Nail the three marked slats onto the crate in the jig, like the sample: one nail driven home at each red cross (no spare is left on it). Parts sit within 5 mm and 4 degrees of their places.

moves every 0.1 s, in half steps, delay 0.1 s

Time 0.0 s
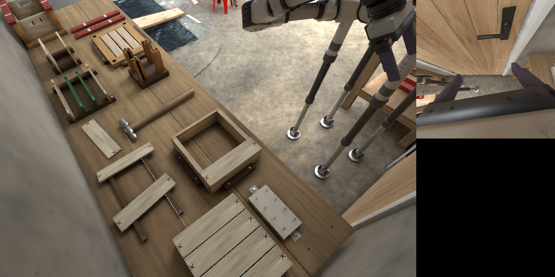C557 R608599354550573453432499426110e533611438

hold
R500494500
R500480500e500480500
R500464500e500464500
R500452500e500452500
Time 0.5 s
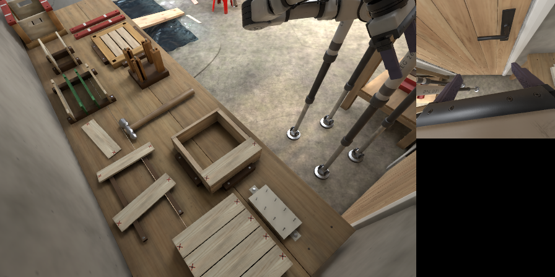C557 R608596354550573453432499426110e533609438

R500450500e500452497
R500454500e501454498
R500464500e502462501
R500480500e502478501
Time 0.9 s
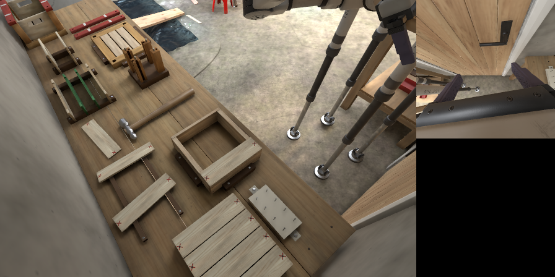C557 R608586354550573453432499426110e533599437

Re500494503
R500502500
hold
hold
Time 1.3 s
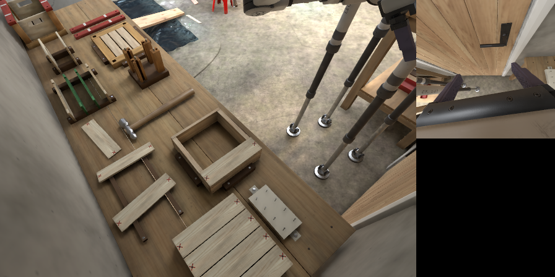C557 R608585354550573453432499426110e533597438

hold
B502498501
B505494503
B510488506
B515482509
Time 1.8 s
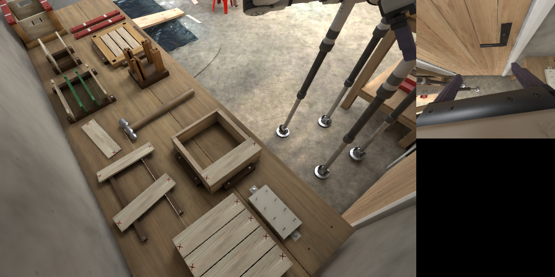C557 R608585354550573453433499426110e532597438

B520477512
B524473514
B528469517
B531465519
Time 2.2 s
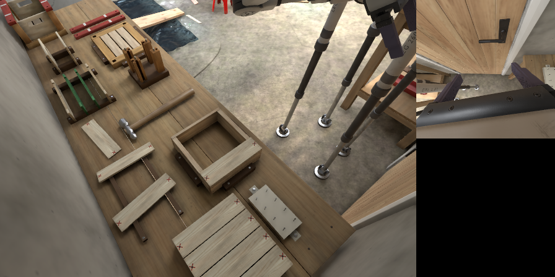C557 R601585357552573455435499424110e522597438

B534461520
B536459521
B538457522
B539456523
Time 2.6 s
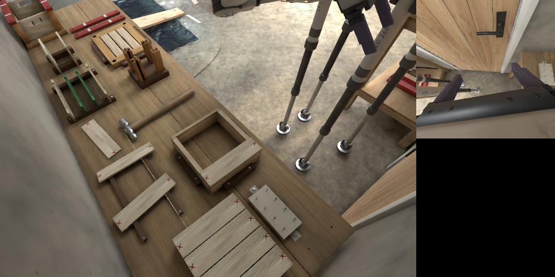C557 R588585362554573458439499421110e505597439

B539456524
B539456524
B538457523
B537458522
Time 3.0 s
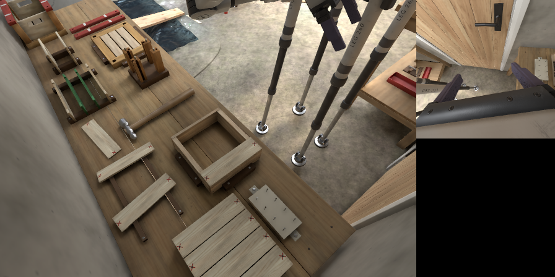C557 R573585367557573462445499417110e486597438

B535460521
B532463519
B529467517
B526471515
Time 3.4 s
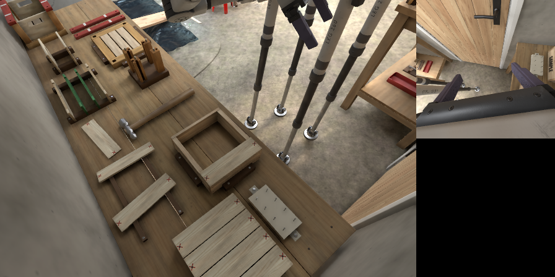C557 R559585371559573465450499413110e468597436

B522475513
B517480511
B513485508
B508490505
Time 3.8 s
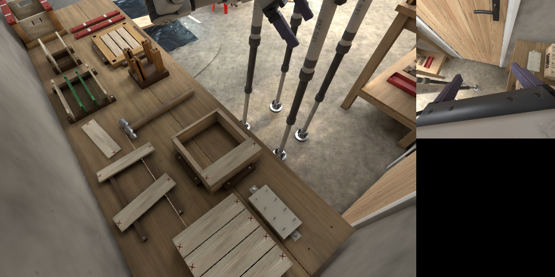C557 R550585373560573467453499412110e456597435

hold
hold
hold
hold
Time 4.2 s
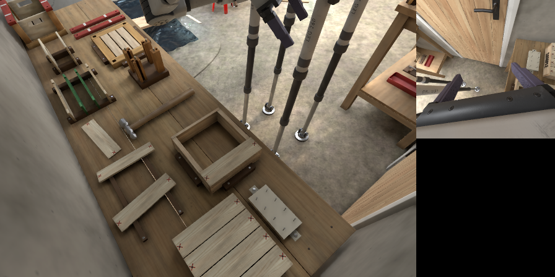C557 R548585373561573468454499411110e453597434

hold
hold
R498502494503504501500
R491508477507514500500
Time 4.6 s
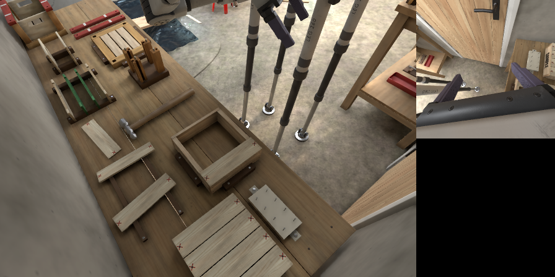C557 R548585373561573468454499411110e453597434

R480518453512528499500
R465530432517542500500e501478497
R450542413523556501500e501470494
R431556397524570503500e501462494
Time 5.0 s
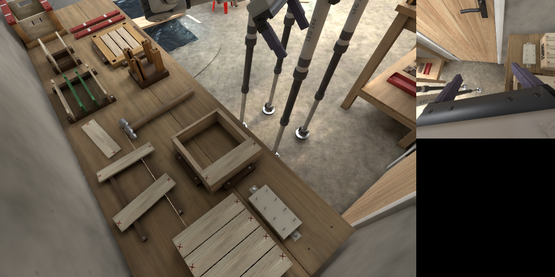C557 R544588365555575464439506421110e453593434

R410568387522582504500e500454500
R386574387519590506500e501448502
R362578391513596508500e502446503
R343578402508598512500e504450499
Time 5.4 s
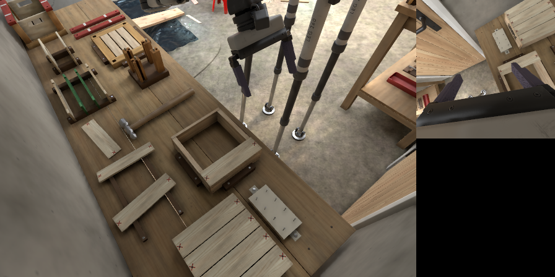C557 R527601343530584454407514465110e453585434

R328570419500596514500e506450501
R322558438493590517500e507450503
R322544457488582521500e508448504
R334530474485570520500e508454504
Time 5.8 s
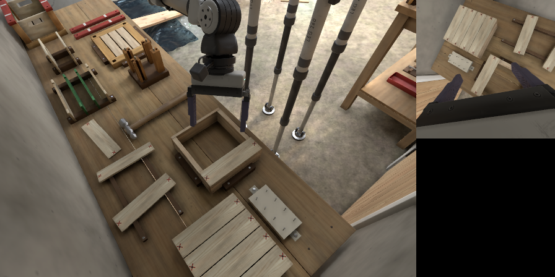C557 R494616325489585449405506530110e454575434

R354518486484558519500e508462504
R385508495484544516500e507472503
R418502498487530514500e506478501
R452498501492516510500
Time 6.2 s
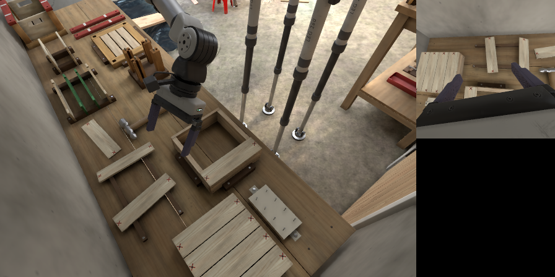C557 R465620321458577452425500566110e456568434

R481498501496506505500
hold
hold
hold
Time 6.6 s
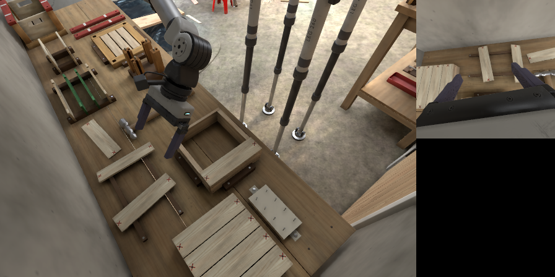C557 R459620321451573452430500572110e456566435

hold
hold
R502500499
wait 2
R499504498500500500462
R494530495
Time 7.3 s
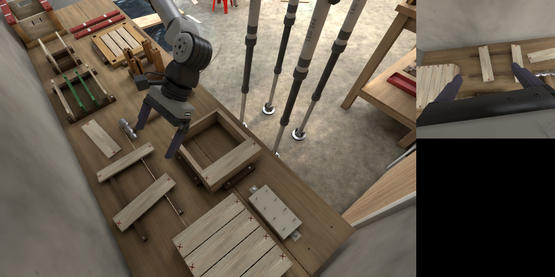C557 R459620321451573452430500572110e456566435

R488558489
R481580484
R480586482
R484576484
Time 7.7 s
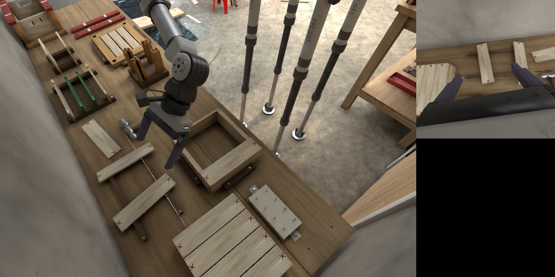C557 R456632319451573452430500572110e455572432

R489558488
R493532493
hold
hold
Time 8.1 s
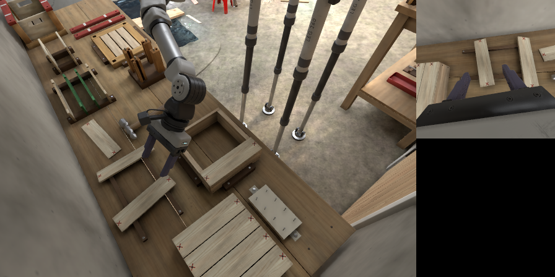C557 R454642316451573452430500572072e455580429

hold
hold
R488528479
R476558458e509534464
R469584444e517548444
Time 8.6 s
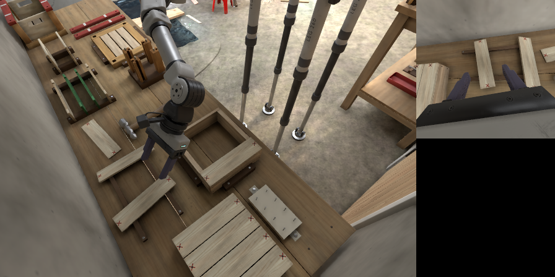C557 R452646314451573452430500572072e455581428

R465584442
R465574449
R468558461500500500500
R480534478
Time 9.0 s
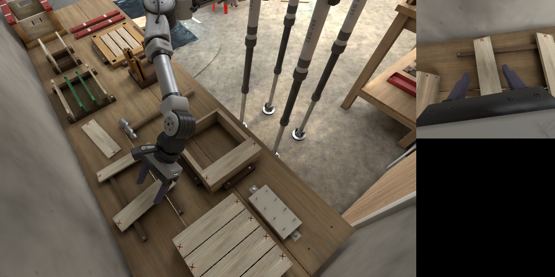C557 R445662303451573453430500572072e459591418

hold
hold
hold
hold
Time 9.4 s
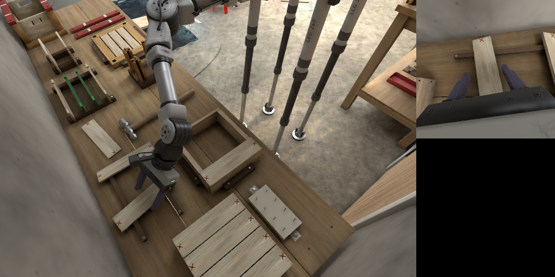C557 R444664301451573453430500572072e460594415

R495508493
R490514490
R489518488
R489516491
R494512495
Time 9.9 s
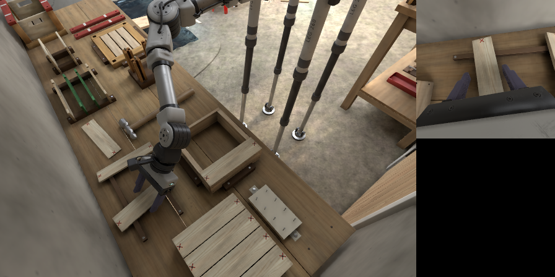C557 R442667300451573453430500572072e461596414

hold
hold
R500500500500500500468
hold
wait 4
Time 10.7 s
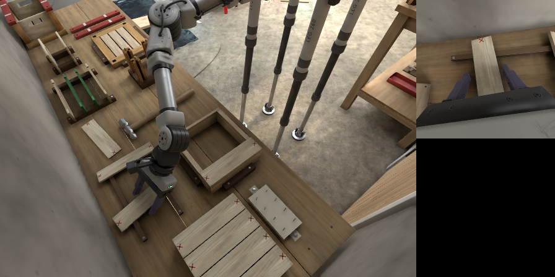C557 R442668299451573453430500572072e462597413

hold
hold
hold
hold
R499464498
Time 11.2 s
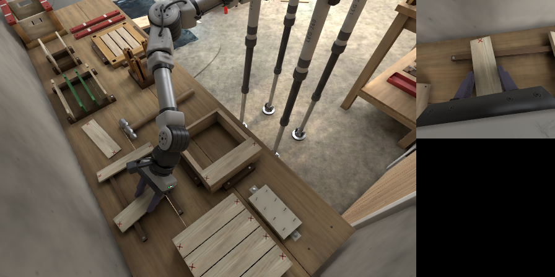C557 R442668299451573453430500572052e462597413

R500428500
R502400503
R511402509e493436515
R536422524499502498500e490444524
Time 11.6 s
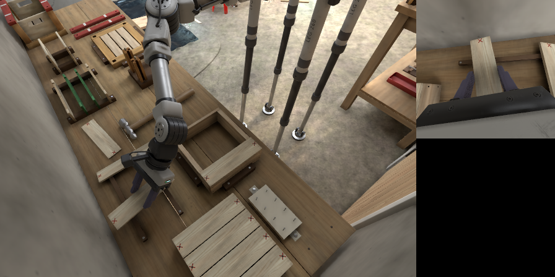C557 R442656299451573453430500572052e461591415

R566448542496506498500
R584474554495508496500
R590490557495506496500
R590498560497506495500
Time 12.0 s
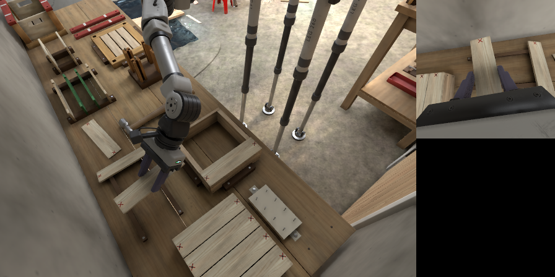C557 R453644306451573452432503574052e458582421

R590498560497506495500e494490519
R591496559494508495500e496490512
R592498560495508496500
R592498560495508496500
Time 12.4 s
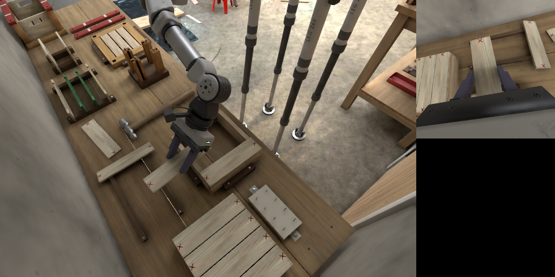C557 R471643319451573452436507576052e457580425

R593500557497506495500
R591504559495506493500
R586512555495506496500e509512477
R561530538496506498500
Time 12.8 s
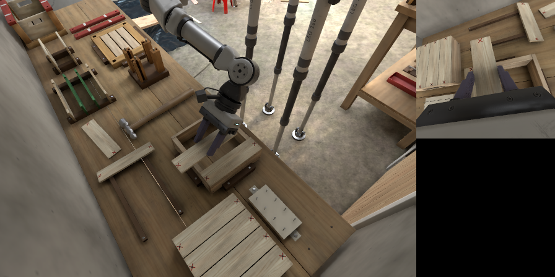C557 R490643331451572452440512579052e457581424

R535546519
R513538508
hold
hold
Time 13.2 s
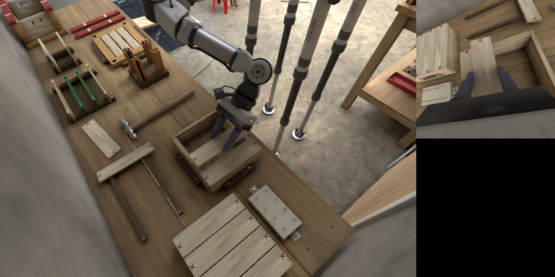C557 R498650337450572452442514580052e458586420

R500500500
hold
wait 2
R500516500499500498500
R499530503
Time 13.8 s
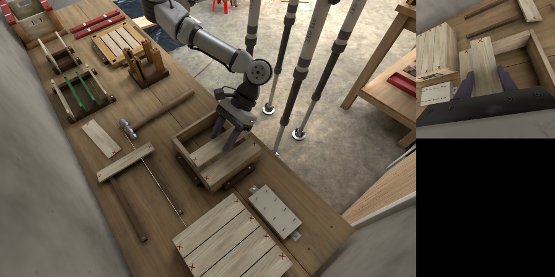C557 R498650337450572452442514580052e458586420

R498528504501500497500
R498514501
hold
R503502498500500500510
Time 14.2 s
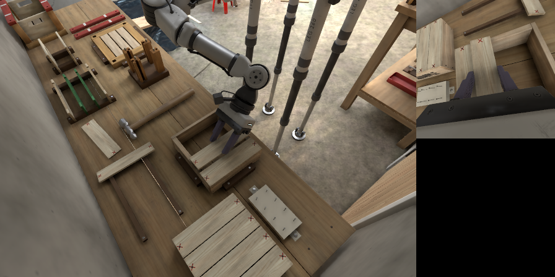C557 R498655337451573452442515580052e458589421

R503500498500500500508
R502500499
hold
hold
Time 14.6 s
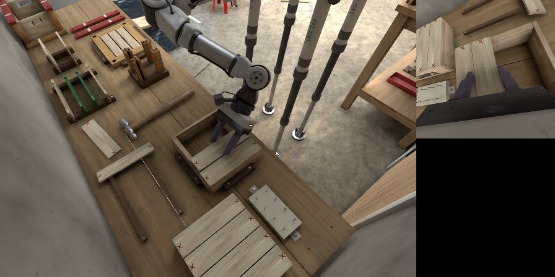C557 R498655337451573452442515580060e458589420

hold
R502476503
R505452507500504500512
R492444510500514500500e503470498
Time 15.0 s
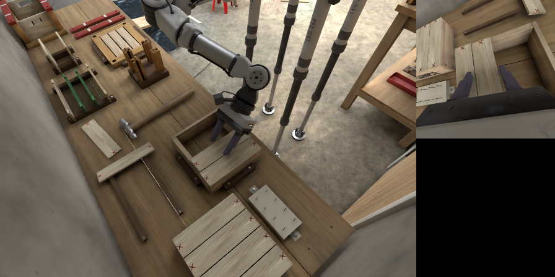C557 R498653337451573452442514580060e458588421

R472456509503526501500
R445470509504534499500
R425482508504536499500
R406492509504538499500
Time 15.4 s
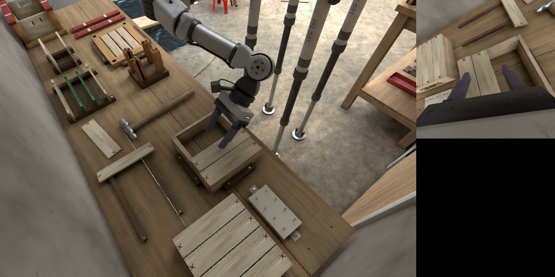C557 R494644339445574461455513588072e458584421

R396498508504538499500
R395500509504538499500
R395500509504536502500
R395500509504536502500
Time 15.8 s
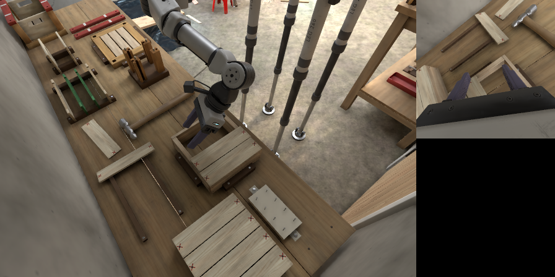C557 R473643340437575479480510597072e456584425

R395500509504538499500
R396500511504538499500
R396500511504538499500
R398500510504536502500
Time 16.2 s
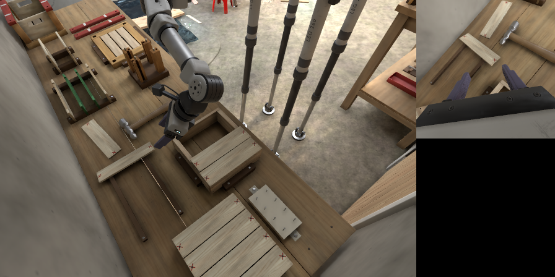C557 R452643342434575499507507600072e456585426

R398500510503536501500
R398500510503536501500
R399500509504538499500
R404502508506538501500
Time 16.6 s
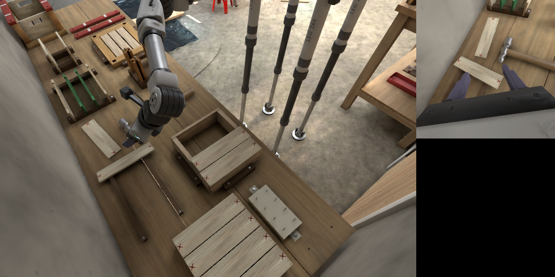C557 R431643344437575518532505595072e457586424

R408506508504536502500
R420510507504536502500
R433516505503536501500
R453518503503530501500
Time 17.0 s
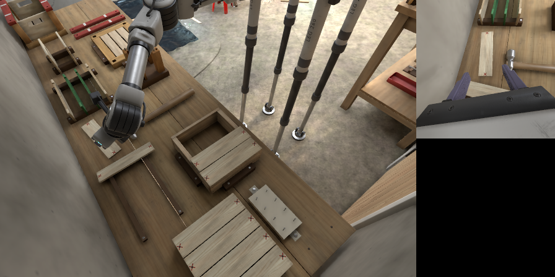C557 R412644346444574537556501583072e461589413

R471518503503524501500
R487510502
hold
hold
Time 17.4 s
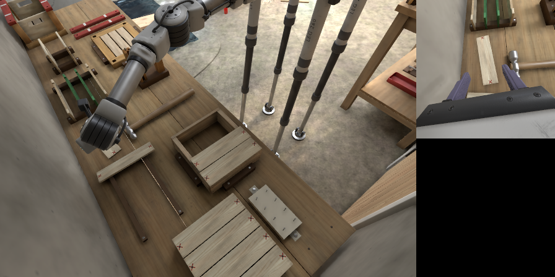C557 R405648347452574548570499571072e469593402

R499500498
hold
hold
hold
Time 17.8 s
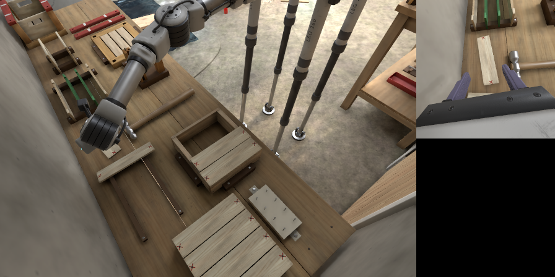C557 R405648347452574547570500572072e469593402

R485526517500502500500
R466552535
R451572548
R451572548
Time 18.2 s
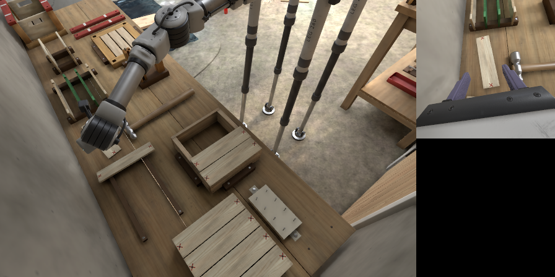C557 R402653350452574548570500571072e468596403

R457564544
R465550534
R481530518
hold
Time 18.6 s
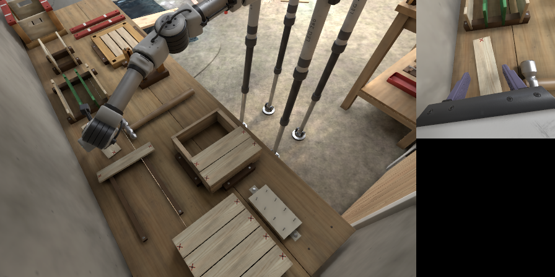C557 R393666359452574548571500571072e467603407

hold
hold
R495508503
R490516510
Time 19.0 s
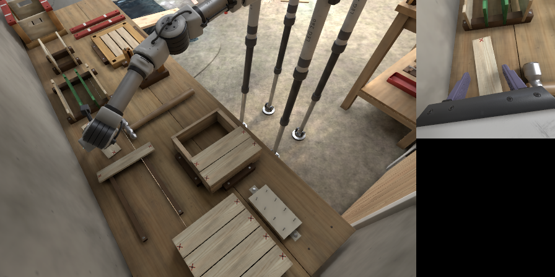C557 R392667360452574548570500571072e467603407

R489520512
R488516511
hold
R497504502
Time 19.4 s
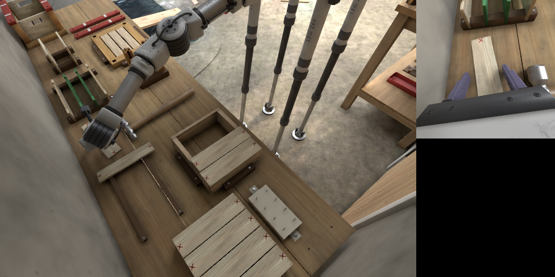C557 R390670362452574548570500571072e467605407

R500500500
R500500500500500500468
hold
hold
hold
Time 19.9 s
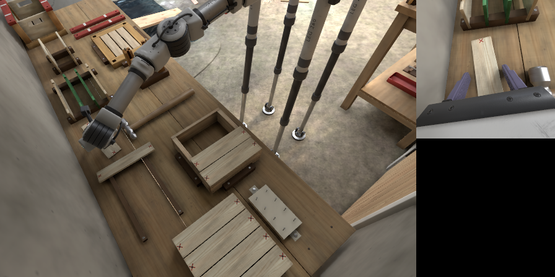C557 R389671362452574548570500571072e467605407

hold
hold
hold
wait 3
R500464500
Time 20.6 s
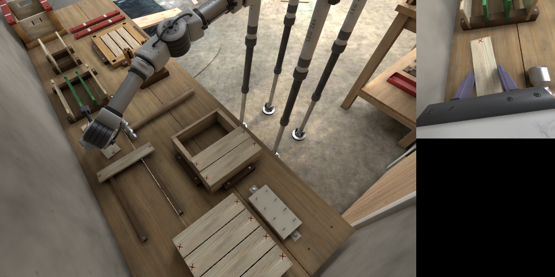C557 R389671362452574548570500571052e467605407

R500426500
R501396502
R512398499500496500500
R533420494498486501500
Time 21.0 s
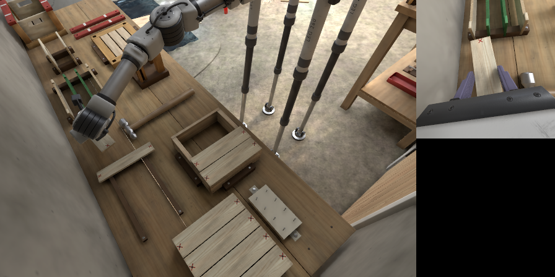C557 R390656362452574547570500571052e463598411

R558448492497476499500
R576474491497468499500
R586488487497464499500
R592498485497462499500
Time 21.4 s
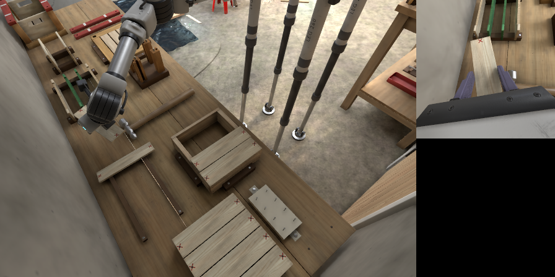C557 R402646360443574536556502583052e456588425

R595500486496462501500
R596500485494462499500
R595500483496462498500
R595500483497462499500
